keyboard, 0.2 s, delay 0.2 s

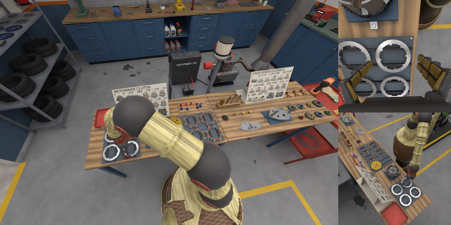R -291 893 285, 0 100 0, 20 0 -98, 132. Base. Camera 925, 0 83 56, 100 0 0

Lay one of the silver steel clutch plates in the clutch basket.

> f12 w2
